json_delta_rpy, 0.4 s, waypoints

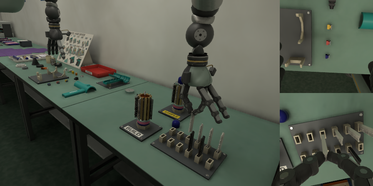R 459 -455 136, -1 -9 -100, -8 -99 9, 0, tips 0 -10 145, 23 96 135, 0 7 146, -23 96 134. L 402 436 183, 0 0 -100, 0 -100 0, 126, tips 0 76 145, 23 -74 147, 0 -74 147, -23 -74 147. Base. Camera -48 -697 404, 67 64 -38, 70 -71 4

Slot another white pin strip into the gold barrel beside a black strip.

{"right": {"position": {"x": -3.8, "y": 33.2, "z": 79.5}, "rotation": {"roll": -0.2, "pitch": 0.0, "yaw": -38.3}, "thumb": {"thumb_x": 0.0, "thumb_y": 5.5, "thumb_z": -2.2}, "index": {"index_x": 0.0, "index_y": -7.0, "index_z": 5.0}, "middle": {"middle_x": 0.0, "middle_y": -9.0, "middle_z": -3.6}, "ring": {"ring_x": 0.0, "ring_y": -7.0, "ring_z": 5.0}}, "left": {"position": {"x": -0.1, "y": 0.2, "z": 0.0}, "rotation": {"roll": 0.0, "pitch": -0.1, "yaw": 0.0}}, "base": {"forward": 0.0, "left": 0.1, "turn_left": 0.0}}
